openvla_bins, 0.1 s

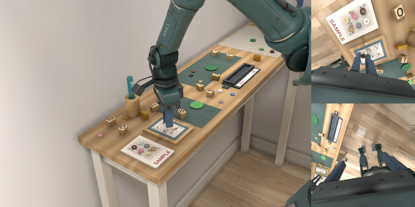R 496 -295 1036, 6 85 53, 100 -6 -1, 110. L 36 51 990, 7 84 53, -25 -50 83, 15. Base. Camera 1508, -6 -85 -53

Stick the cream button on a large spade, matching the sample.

128 128 128 128 128 128 255 130 133 131 128 126 126 24 128 128 128
